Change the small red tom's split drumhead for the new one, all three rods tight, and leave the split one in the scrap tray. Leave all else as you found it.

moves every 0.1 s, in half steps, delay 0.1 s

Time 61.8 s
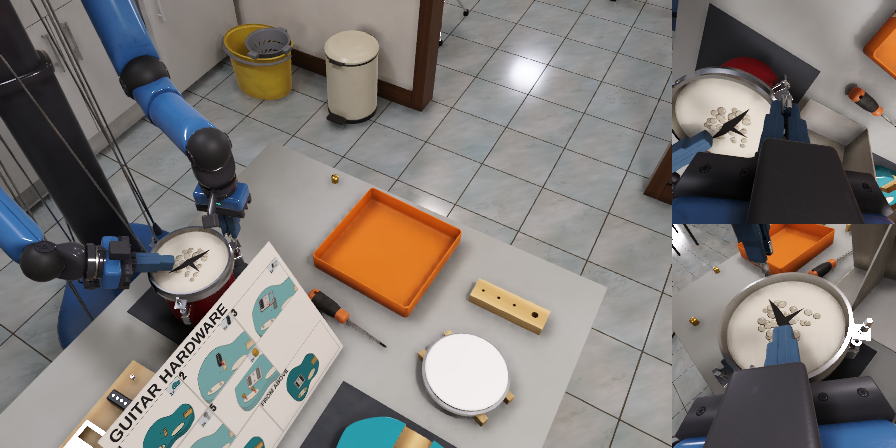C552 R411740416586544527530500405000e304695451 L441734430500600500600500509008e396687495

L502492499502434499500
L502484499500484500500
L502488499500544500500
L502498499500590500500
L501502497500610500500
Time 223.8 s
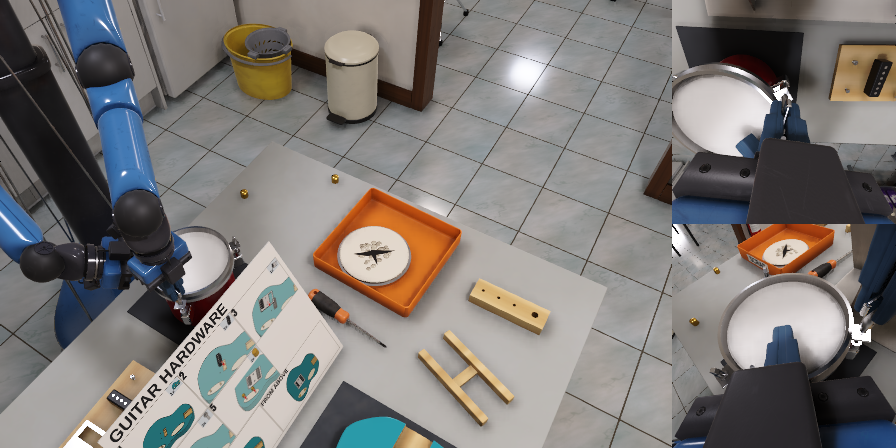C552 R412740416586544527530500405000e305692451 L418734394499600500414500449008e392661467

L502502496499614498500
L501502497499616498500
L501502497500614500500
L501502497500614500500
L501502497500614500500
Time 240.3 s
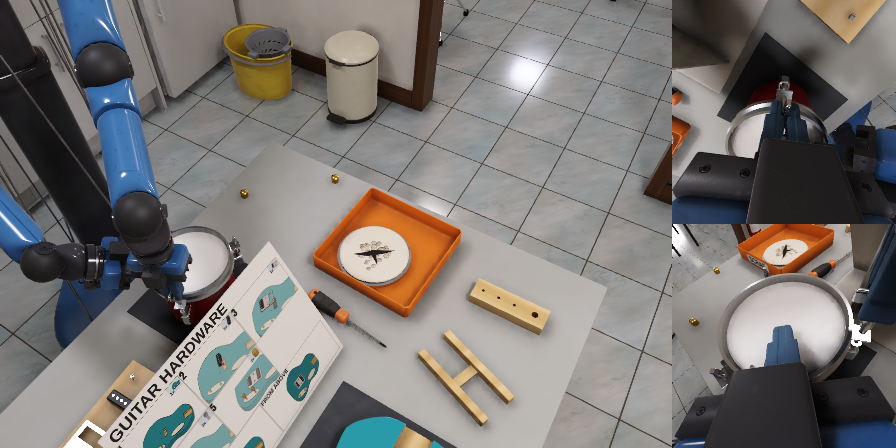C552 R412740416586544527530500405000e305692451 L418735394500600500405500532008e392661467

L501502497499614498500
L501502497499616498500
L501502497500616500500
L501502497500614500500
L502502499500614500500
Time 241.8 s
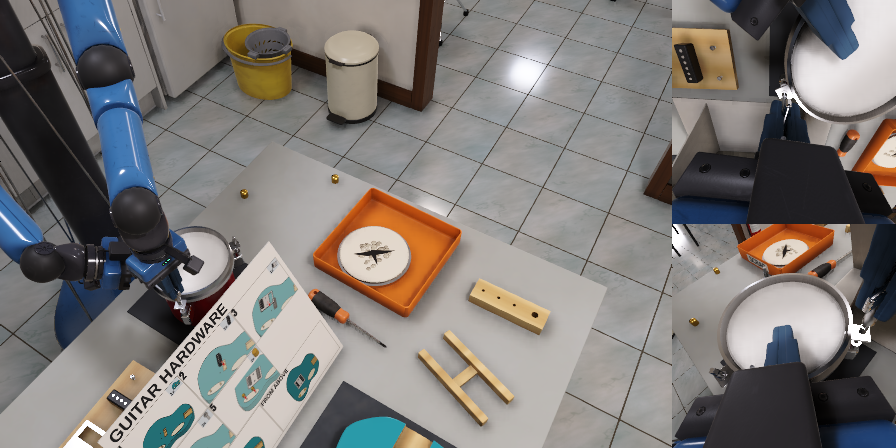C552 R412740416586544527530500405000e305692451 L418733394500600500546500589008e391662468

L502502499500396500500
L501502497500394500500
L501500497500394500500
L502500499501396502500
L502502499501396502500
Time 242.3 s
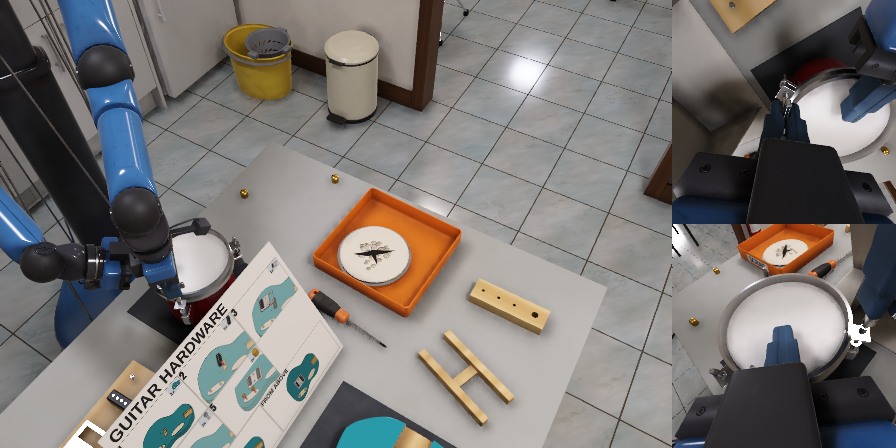C552 R412740415586543527530500405000e305692451 L418733394500600499450501587008e391663468

L502500496501394502500
L502500496502394499500
L502502499502394499500
L500502500500394500500
L502502499500396500500
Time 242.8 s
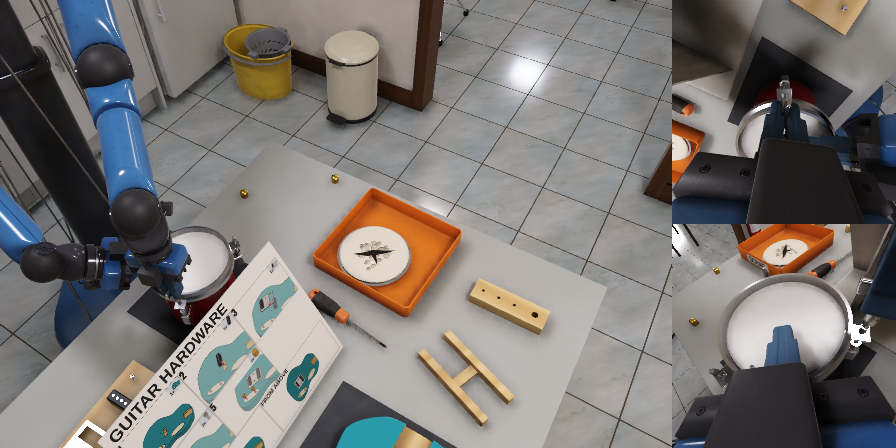C552 R412740415586543527530500405000e305692451 L418733394501600500400501495008e391662468

L503502501501396502500
L502500499499402503500
L502504499500438500500
L502510499500478500500
L502512499
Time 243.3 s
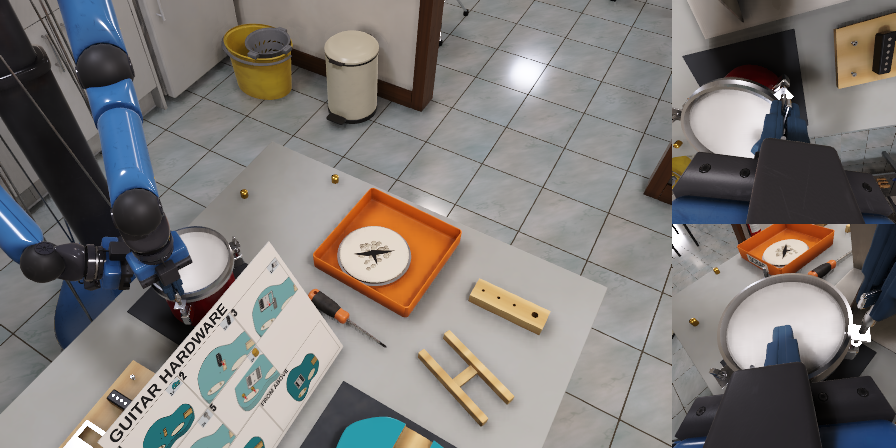C552 R412740416586544527530500405000e305692451 L418734394500600500419500441008e391661468

L503512498
L502508496
hold
hold
L502502496500542500500
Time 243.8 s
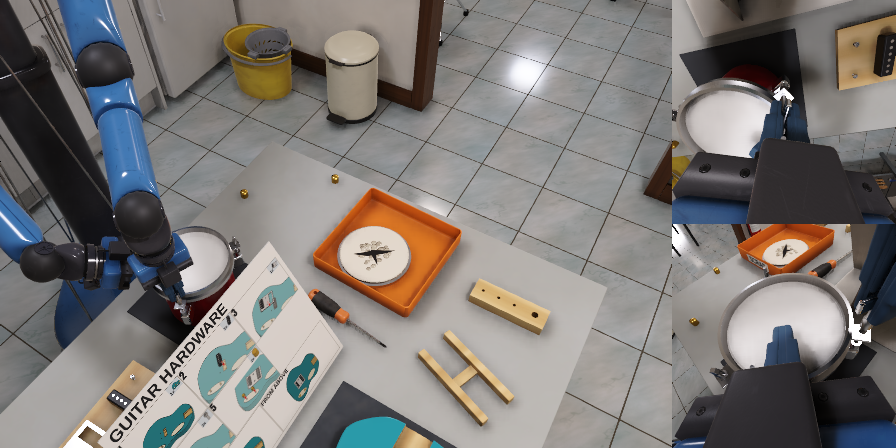C552 R411740416586544527530500405000e305692451 L418735394500600500419500441008e392661467

L501502497500584500500
L501502497499598498500
L501502497499600498500
L501502497500600500500
L501502497500600500500
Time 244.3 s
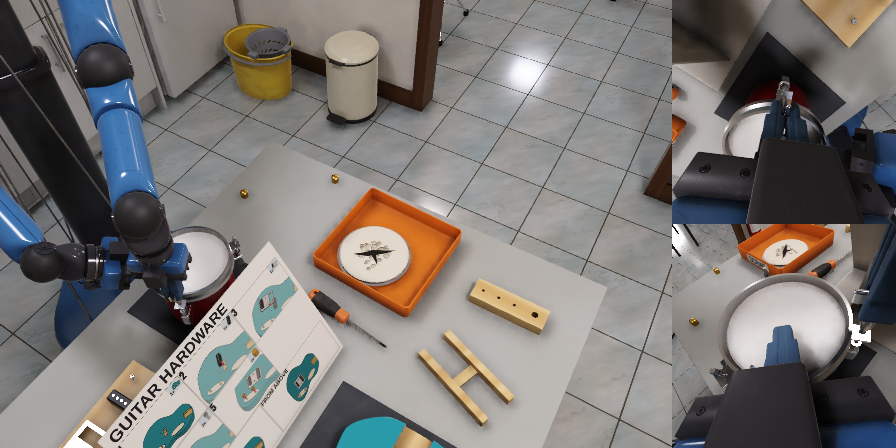C552 R412740416586544527530500405000e305692451 L418735394500600500406500534008e391661467

L501502497500600500500
L501502497500600500500
L501502497498598501500
L501502497498592501500
L501502497500558500500
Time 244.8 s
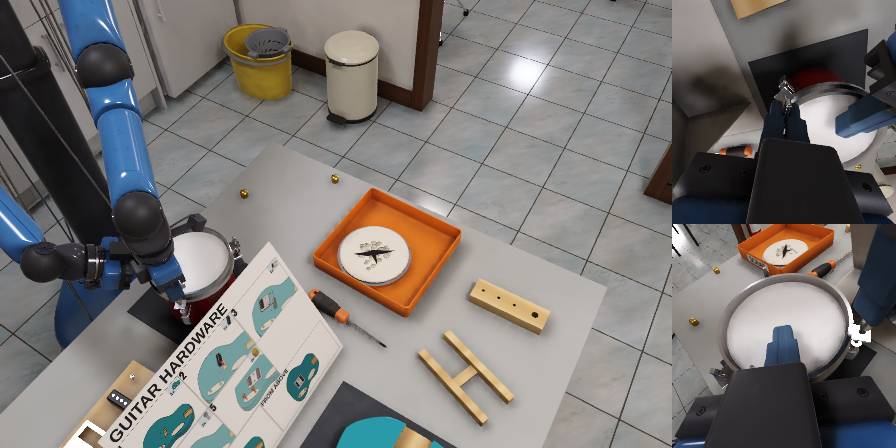C552 R412740416586544527530500405000e305692451 L418735394500600500462500592008e391661468

L502502499500520500500
L502502499500504500500
hold
L501502497500504500500
L501502497500516500500
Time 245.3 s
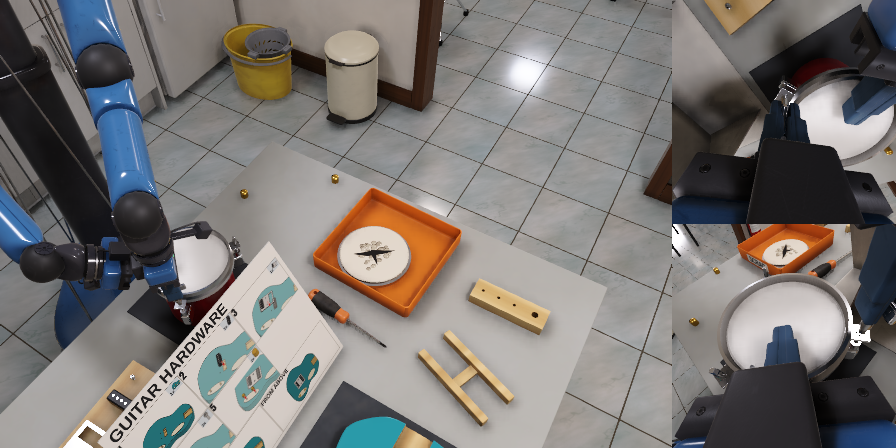C552 R412740416586544527530500405000e305692451 L418735394500600500472500596008e391661467

L502502499500528500500
L502502499500520500500
L503502498500508500500
hold
hold
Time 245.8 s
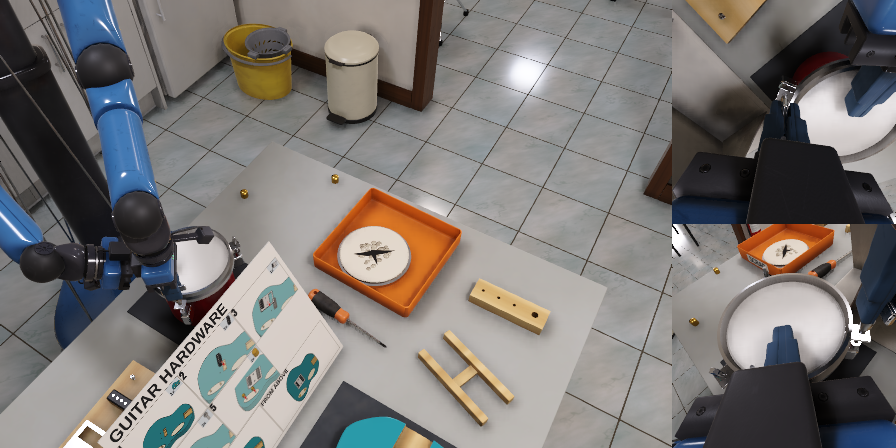C552 R411740415586543527530500405000e305692451 L418735394500600500483500599008e391661467

L501502497500514500500
L501502497500522500500
L502502499500516500500
hold
hold
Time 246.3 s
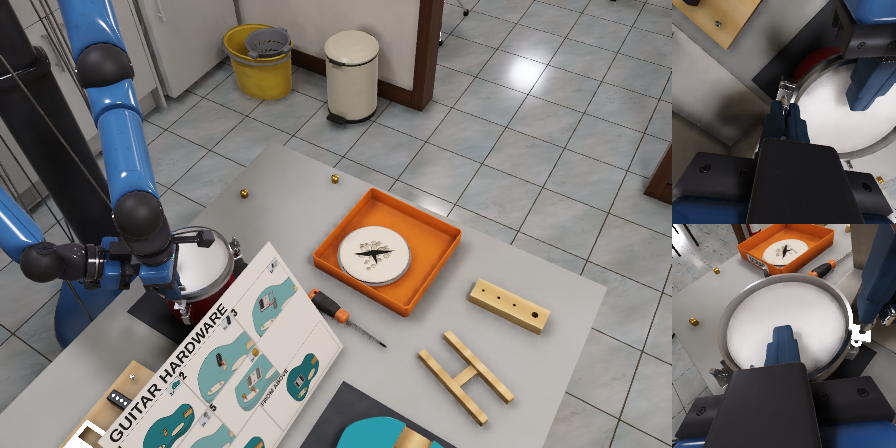C552 R411740415586543527530500405000e305692451 L418735394500600500493500600008e391662468

hold
hold
L503504498
hold
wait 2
L503504498500514500500
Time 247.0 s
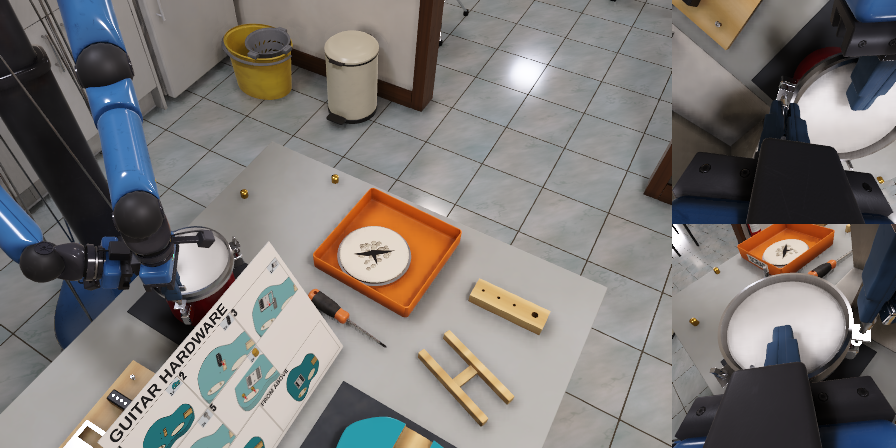C552 R411740416586544527530500405000e305692451 L418735394500600500493500600008e392661467

L502504499500524500500
L502504499499518498500
hold
L503504498500504500500
hold
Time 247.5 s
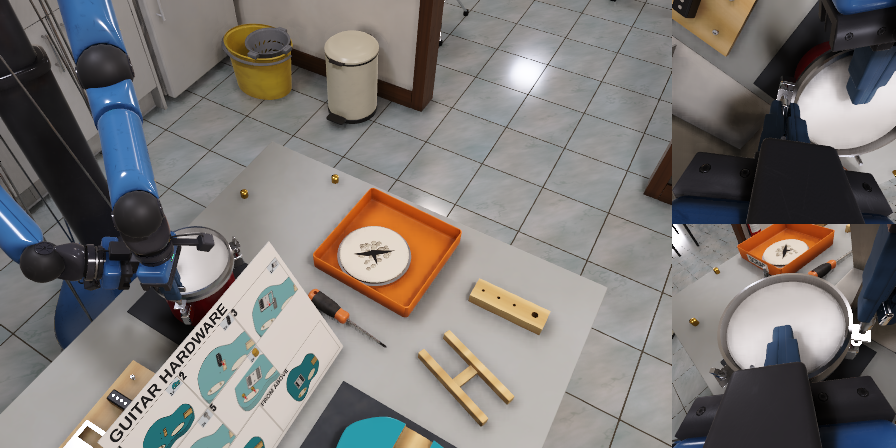C552 R411740416586544527530500405000e305692451 L418735394500600500504500600008e391662468

hold
L503504498500514500500
L503504498500522500500
L502504499500518500500
hold
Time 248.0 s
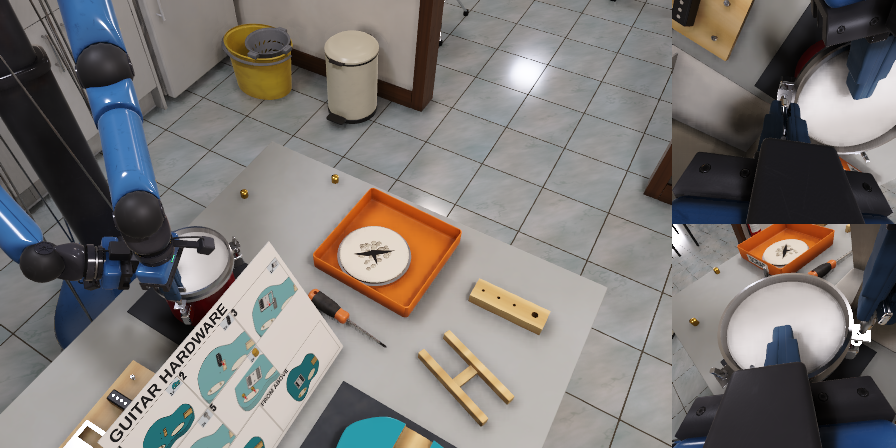C552 R411740416586544527530500405000e305692451 L418735394500600500512500599009e392661468

hold
L502504499500482500500
L501502497500460500500
L501490497502470499500
L503476498500484500500
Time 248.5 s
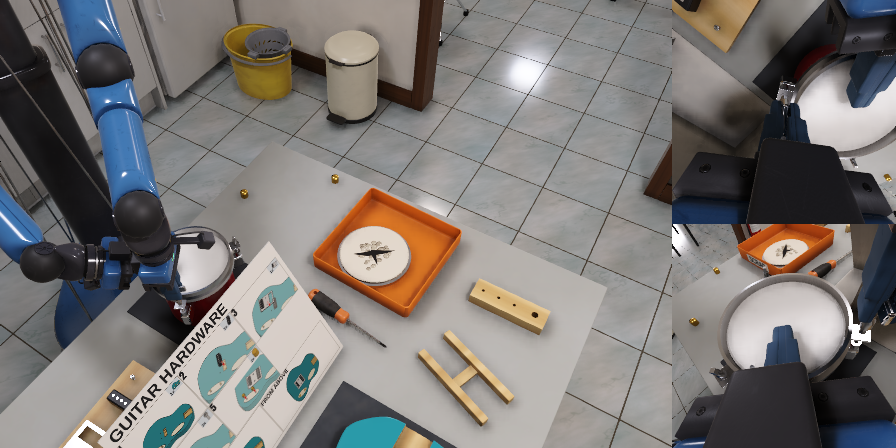C552 R412740415586544527530500405000e305692451 L418734394500600500494500600008e391662468

L508470502500472500500
L514470508500448500500
L520476514500420500500
L522486519501400502500
L523492521501394502500
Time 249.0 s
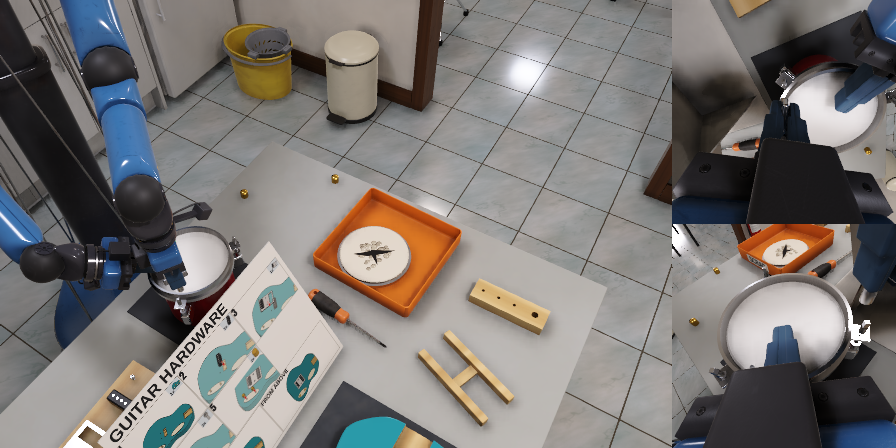C552 R412740415586544527530500405000e305692451 L422726398500600499431500573008e392666471

L524494523501392502500
L524498523500392500500
L523498521502392499500
L522498522503390501500
L520496523501390502500
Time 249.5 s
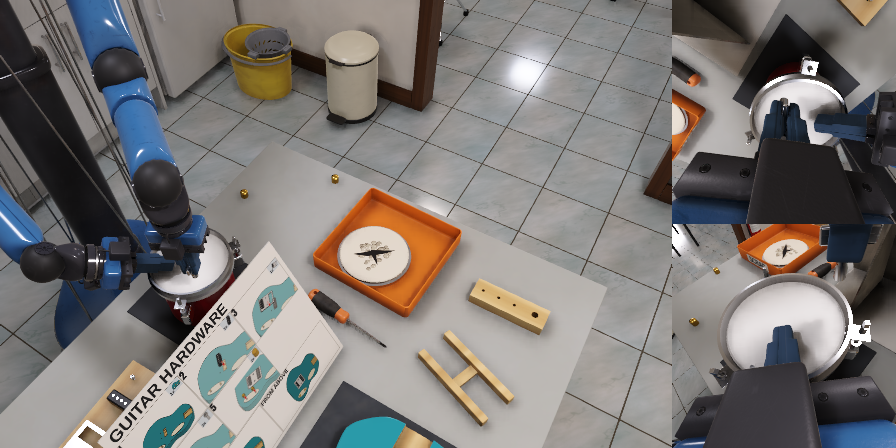C552 R412740415586543527530500405000e305692451 L428725404500600500402500478008e394670476

L521498525500392500500
L522500527500392500500
L519498526500390500500
L519498526501392502500
L517498527501392502500
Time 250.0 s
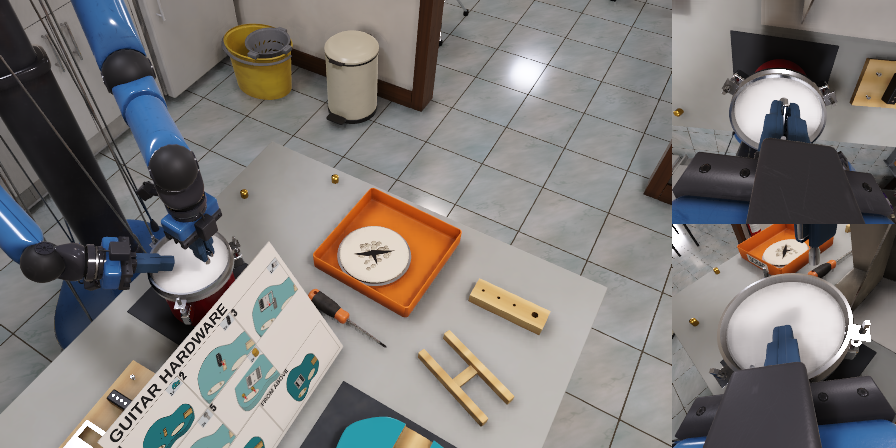C552 R412740415586544527530500405000e305692451 L433725411500600500459500409008e396674481

L517498527500390500500
L517500527500392500500
L516498528501392502500
L514498529501392502500
L516500528502392499500
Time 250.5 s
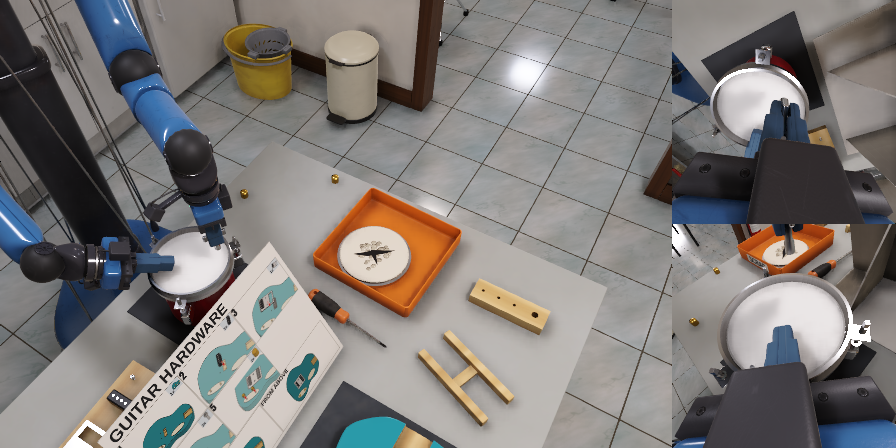C552 R412740415586543527530500405000e305692451 L437724419500600500558500418008e397678487

L516500528502390499500
L514502529500390500500
L512504530500392500500
L510508529501396502500
L509516525500412500500
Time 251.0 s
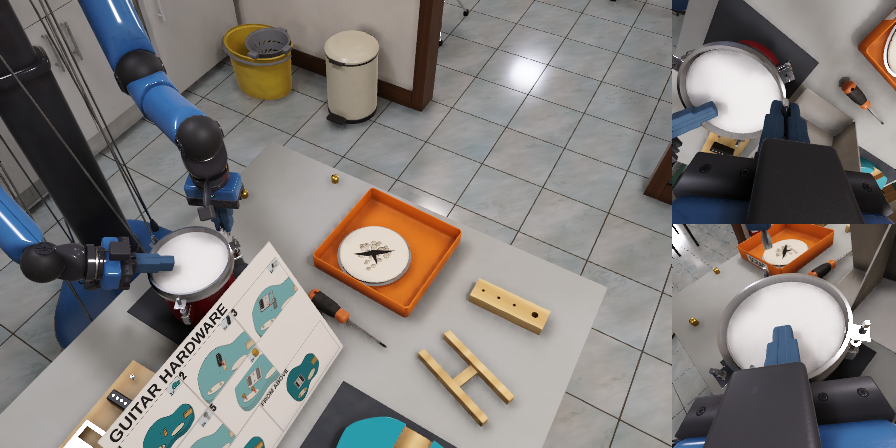C552 R412740415586543527530500405000e305692451 L440724428500600500600500507008e397682492

L508522518500432500500
L505516509500462500500
hold
hold
hold
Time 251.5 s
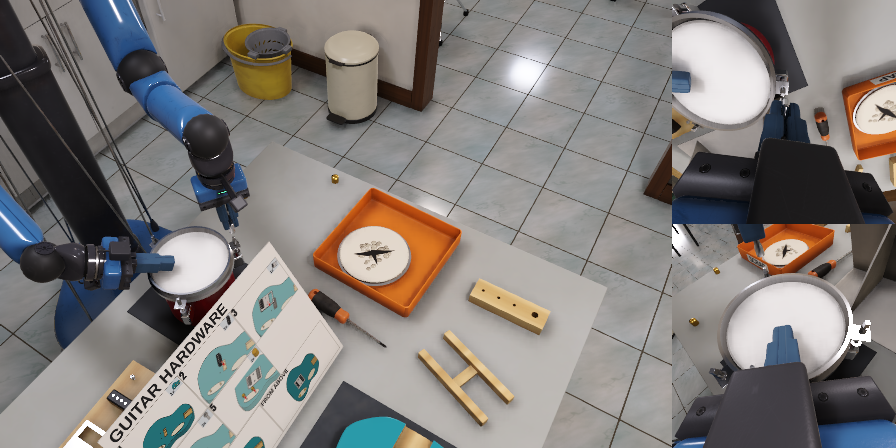C552 R412740415586543527530500405000e305692451 L441727430500600499593500538008e396683494

hold
hold
hold
L501500497
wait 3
L502506499500546500500
L502510499500594500500
L500512500500610500500
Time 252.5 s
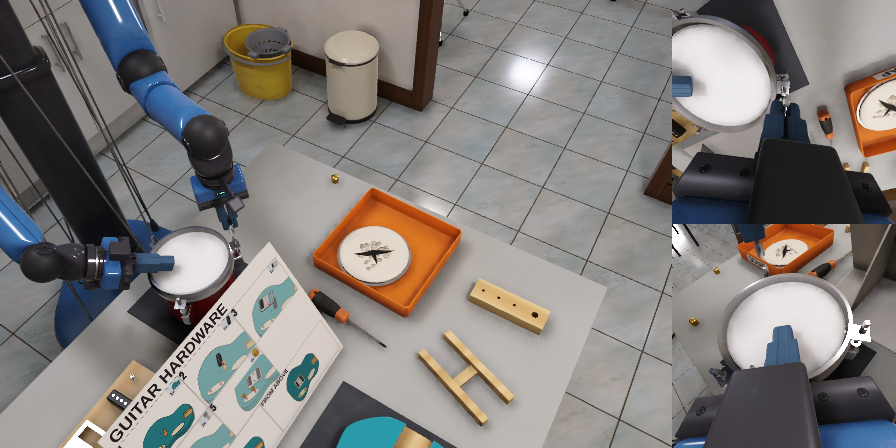C552 R412740415586543527530500405000e305692451 L441728430500600500600500504008e396683494

L502510499500610500500
L502512499500610500500
L502512499500602500500
L500512500500564500500
L502512499500524500500
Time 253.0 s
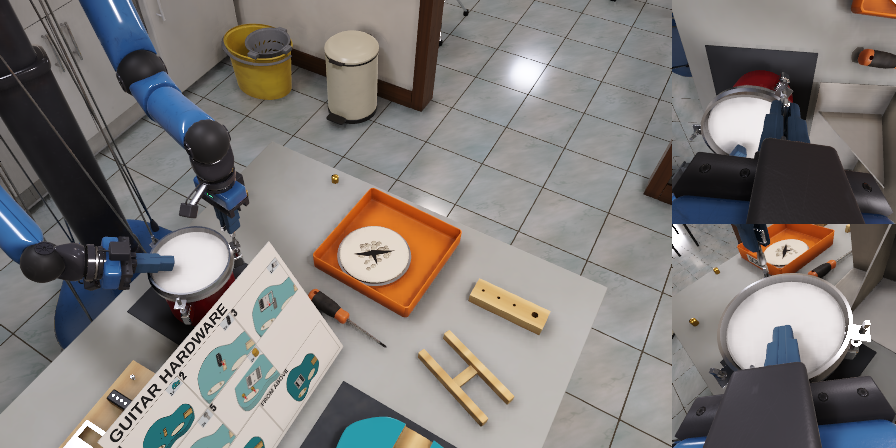C552 R412740415586543527530500405000e305692451 L441731430500600500567500426008e396684495

L501512497
L501510497
L502508499
L502508499502502499500
L502508499503516501500
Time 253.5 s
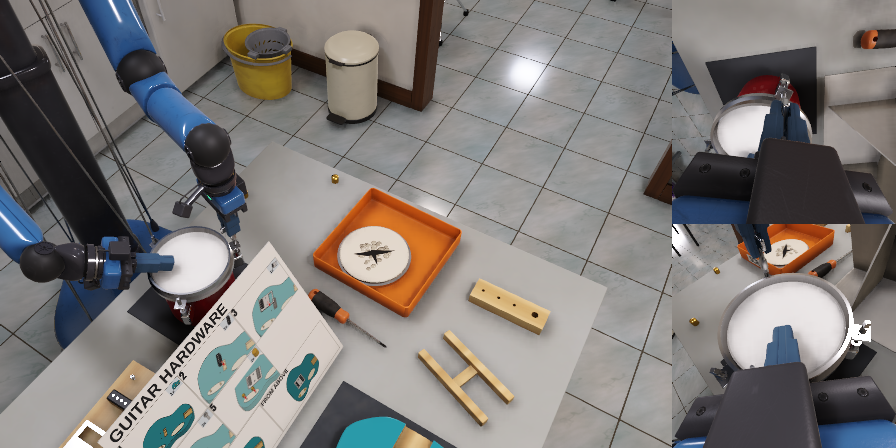C552 R411740416586544527530500405000e305692451 L441732430500600500563499422008e396684495

L502508499501532502500
L502508499500538500500
L502508499500540500500
L502508499500540500500
L502510499501536502500
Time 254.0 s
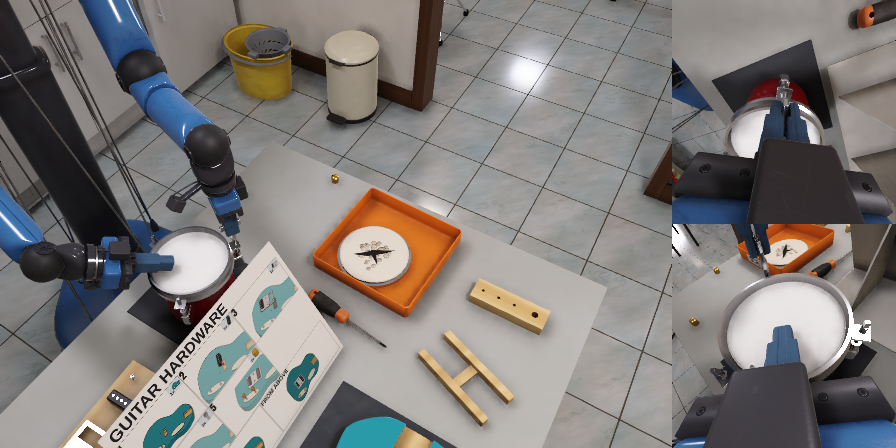C552 R411740416586544527530500405000e305692451 L441732430500600500533499406008e396684495

L502512499501522502500
L502516499
L502516499500502500500
hold
hold
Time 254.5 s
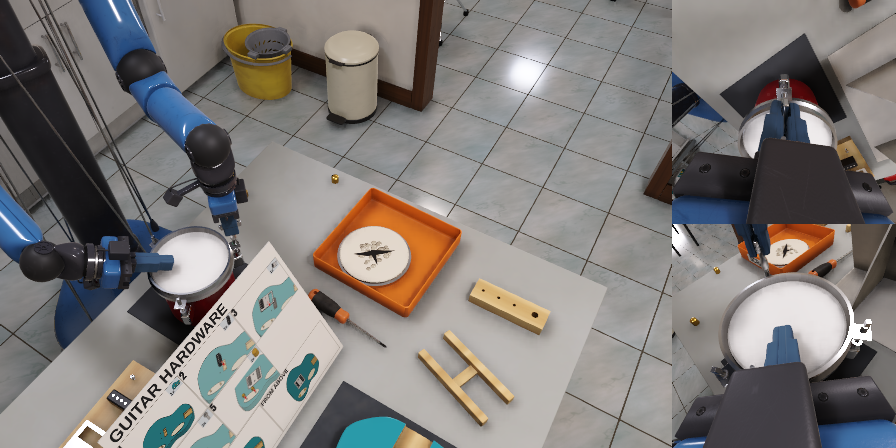C552 R411740416586544527530500405000e305692451 L441732430500600499523499403008e396683495

L502506499
L502498499
hold
L502498499
L500498500
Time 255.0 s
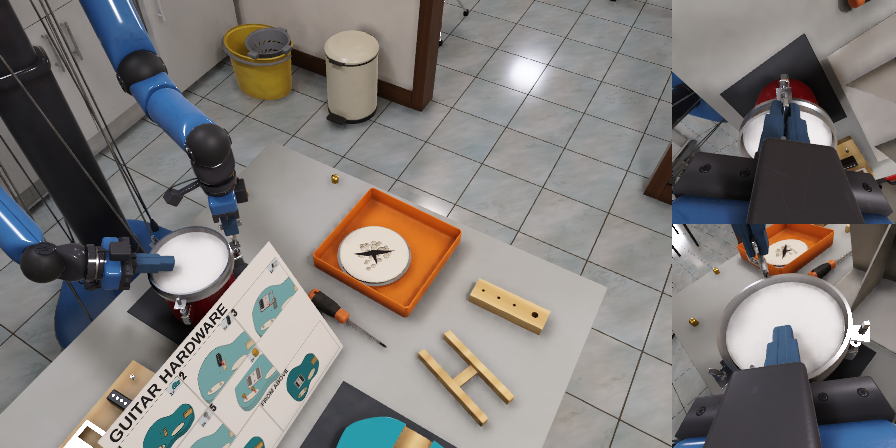C552 R412740415586543527530500405000e305692451 L441732430500600500523500403008e396684495

hold
hold
hold
hold
hold
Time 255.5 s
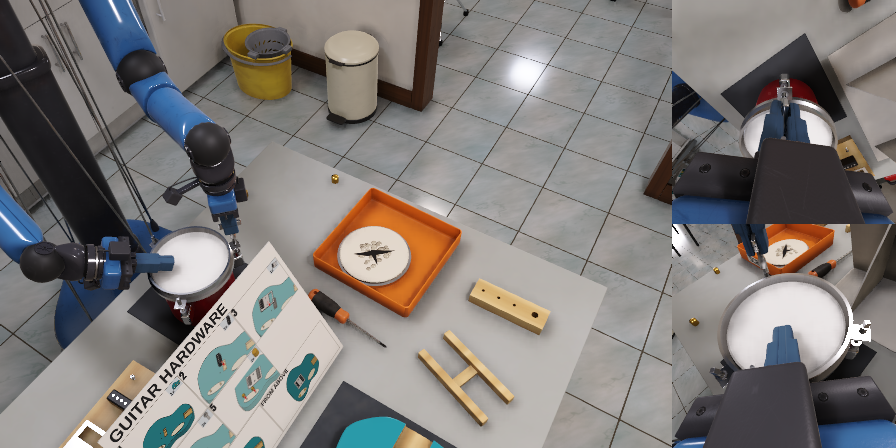C552 R412740415586544527530500405000e305692451 L441732430500600500523500403008e396684495

L501506497
L501510497
L501508497
L500508496
L502508495
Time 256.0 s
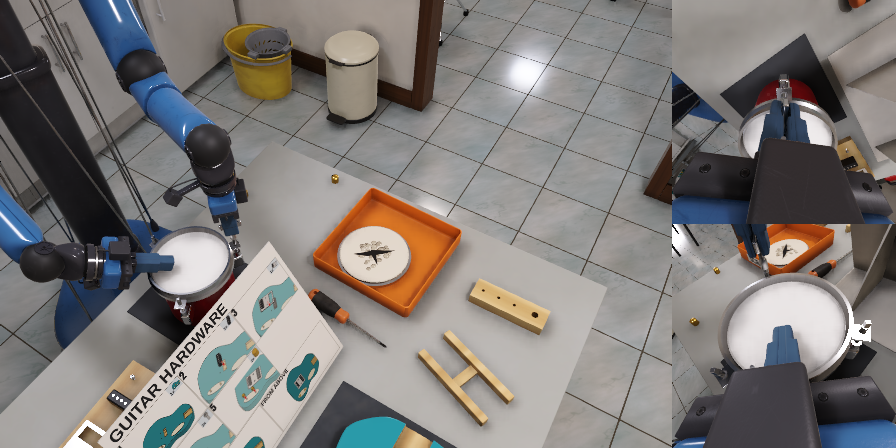C552 R411740416586544527530500405000e305692451 L441732430500600500524500403008e396683495

L504508495
L506508499
L507508501500500500500
L504508502
L502508503
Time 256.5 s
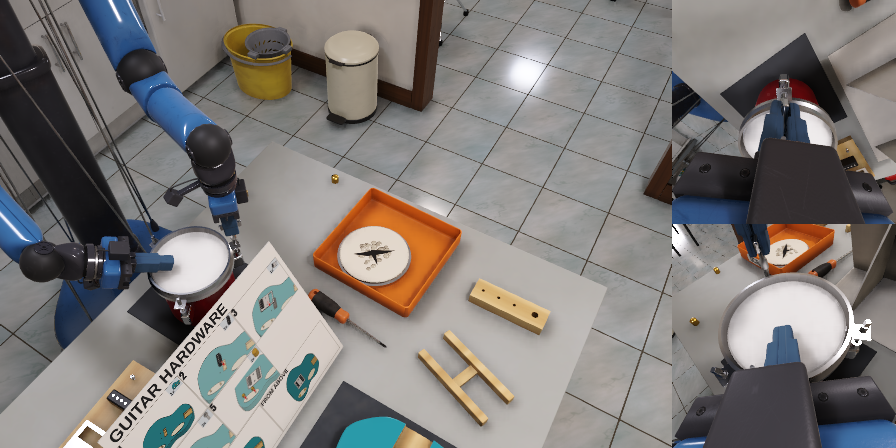C552 R411740416586544527530500405000e305692451 L441732430499600500523500403008e396683495

L499508503
L497508499
L499508498
L502508499503504501500
L502508499501518502500
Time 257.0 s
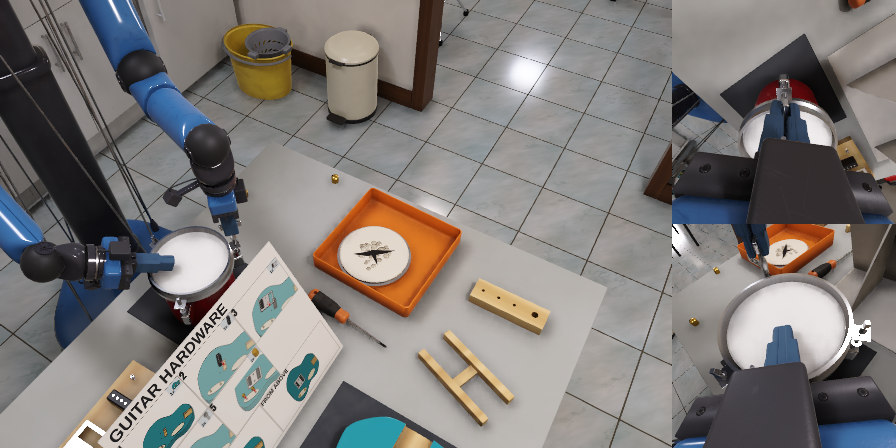C552 R412740416586544527530500405000e305692451 L441732430500600500523500403008e396683495

L502508499501534502500
L502508499500542500500
L502508499500544500500
L502508499500544500500
L502510499501540502500
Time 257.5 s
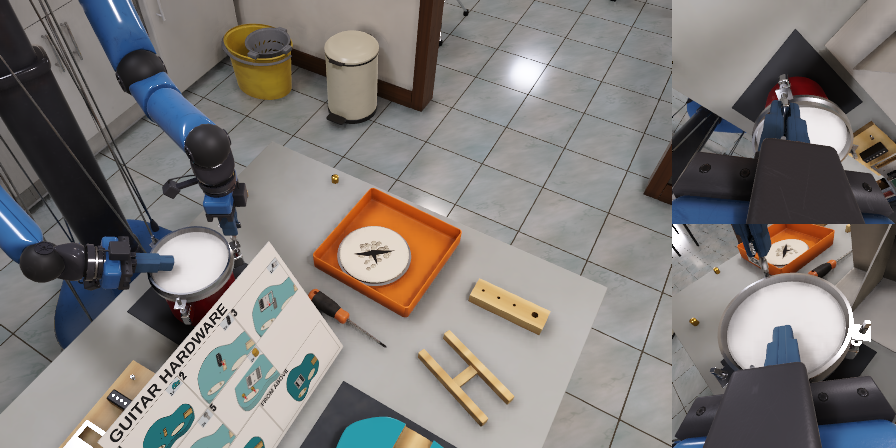C552 R411740416586544527530500405000e305692451 L441732430500600500486500401008e396683495

L502512499503524501500
L502516499
L502516499500502500500
hold
hold
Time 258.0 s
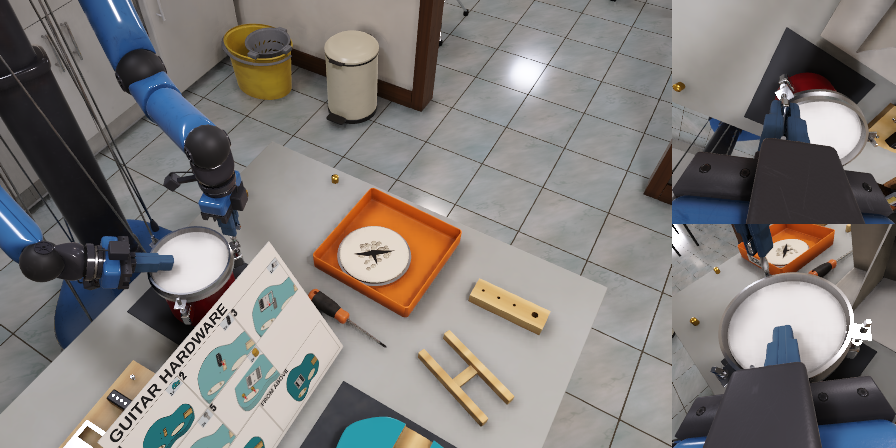C552 R411740416586544527530500405000e305692451 L441732430500600500475500403008e396683494

L502506499
L502498499
hold
L502498499
hold
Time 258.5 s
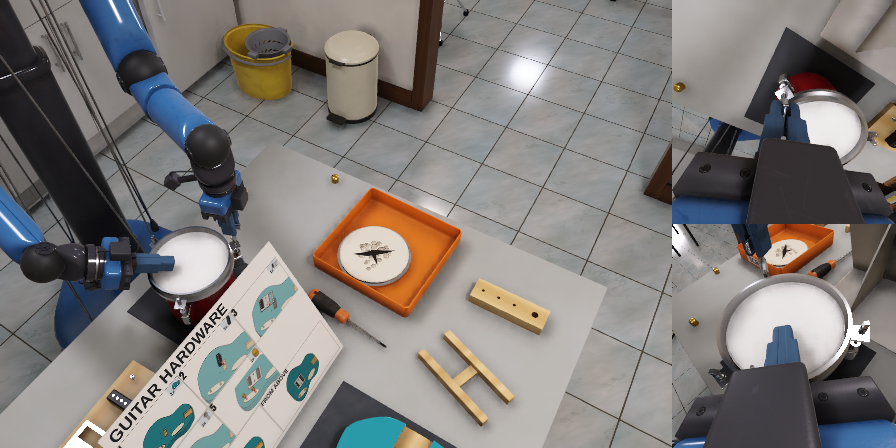C552 R412740415586543527530500405000e305692451 L441732430500600500475500403008e396683494

hold
hold
hold
L502504499
L502508499
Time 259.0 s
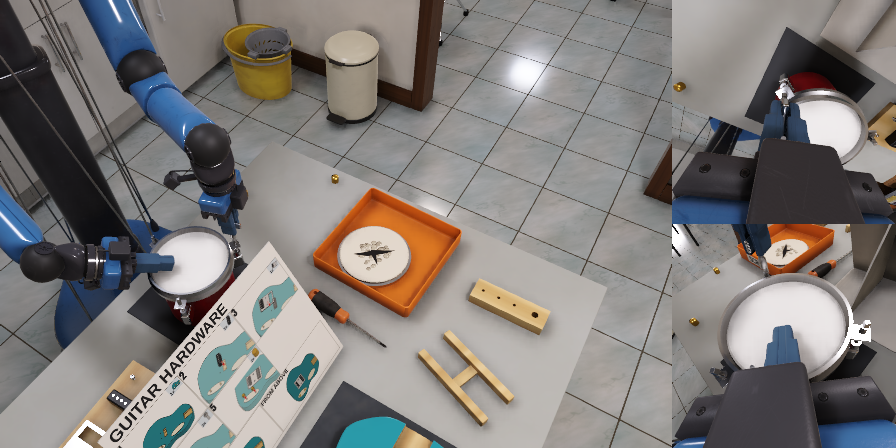C552 R412740415586544527530500405000e305692451 L441732430500600500475500403008e396683495

L498508497
hold
L500506496
L504506495
L506506499
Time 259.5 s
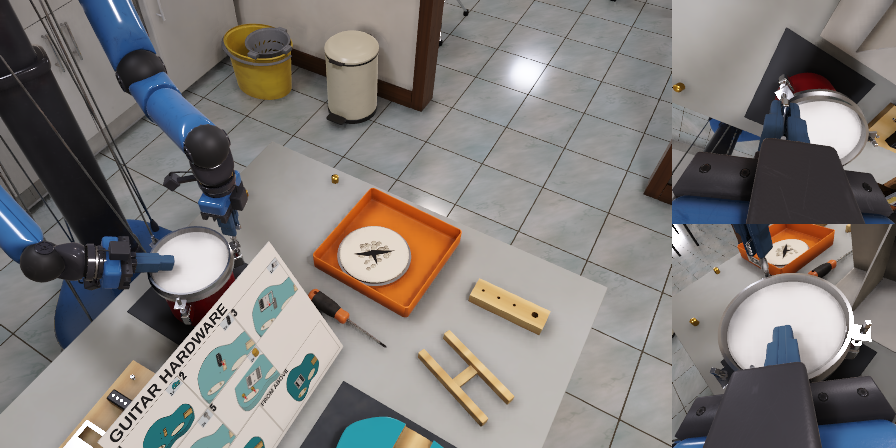C552 R412740416586544527530500405000e305692451 L441732430500600500475501403008e396683494

L505506502
L504506502
L500506504
L499506503
L497506502
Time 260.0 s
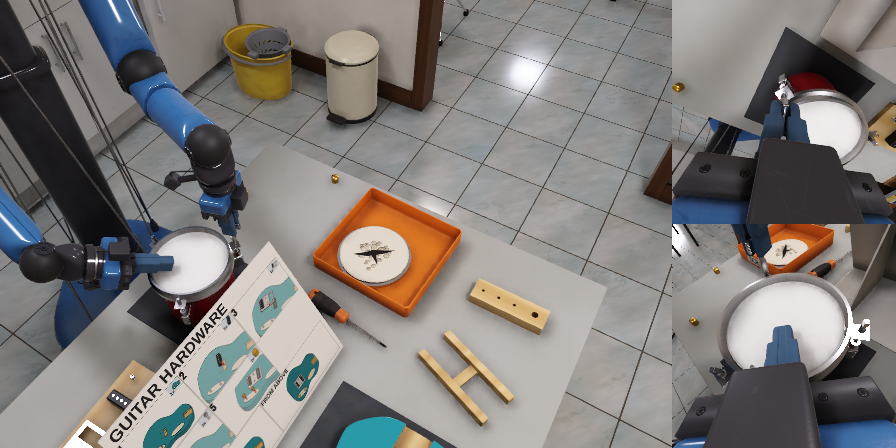C552 R411740415586543527530500405000e305692451 L441732430500600499475499403008e396684495

L498506501
L502506499503504501500
L502506499501518502500
L502506499501534502500
L502506499500542500500
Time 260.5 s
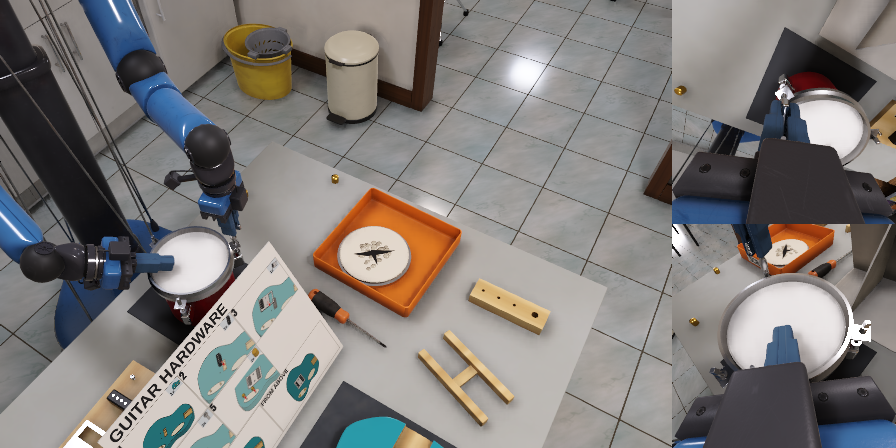C552 R411740416586544527530500405000e305692451 L441732430500600500462500407008e396683495

L502506499500544500500
L502506499500544500500
L502508499503540501500
L502510499502524499500
L502510499500508500500
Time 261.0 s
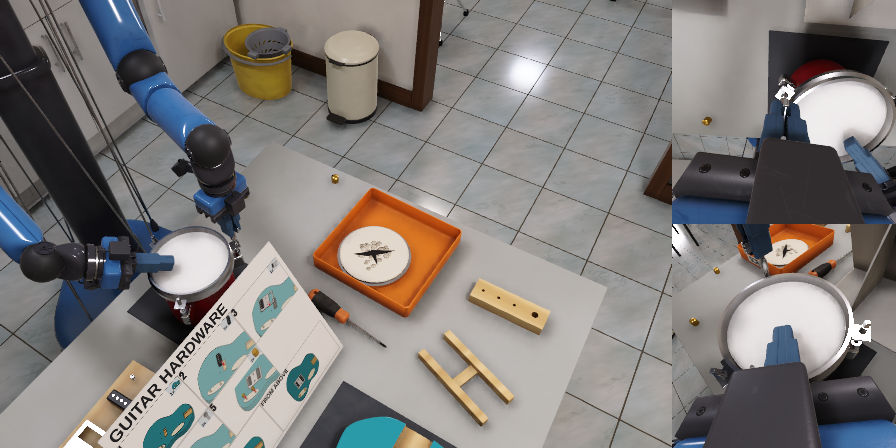C552 R412740415586544527530500405000e305692451 L441733430500600500433500426008e396684495

hold
L502502499
hold
hold
L502502499500544500500
L502502499500588500500
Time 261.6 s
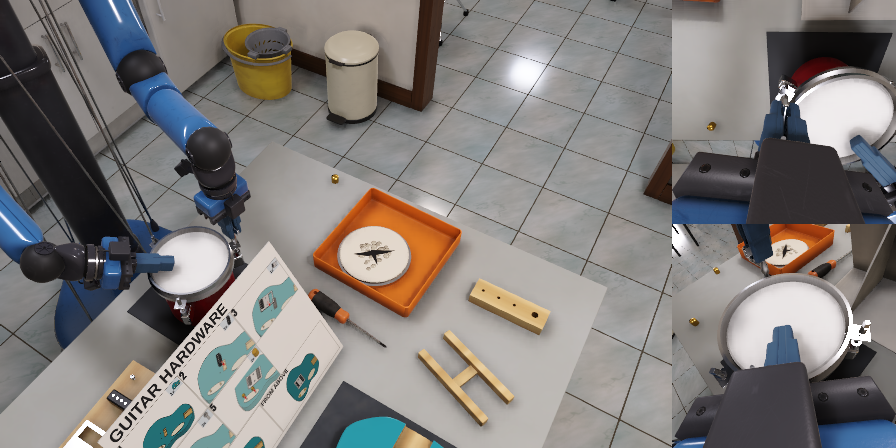C552 R412740415586544527530500405000e305692451 L441734430500600500423500436008e396684495

L502502499500602500500
L502502499502604499500
L502502499502604499500
L502502499500602500500
L502502499500604500500
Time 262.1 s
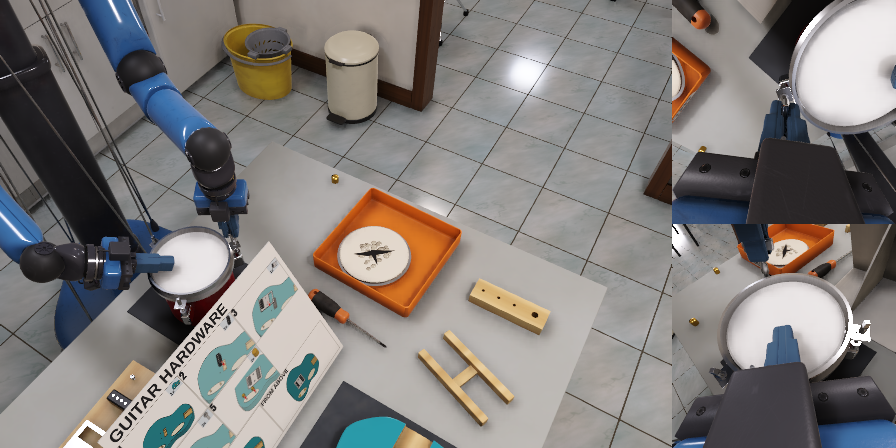C552 R411740415586543527530500405000e305692451 L441734430500600500404500528008e396684495

L500502500500604500500
L500502500500604500500
L500502500500602500500
L500502500500602500500
L502502499500604500500
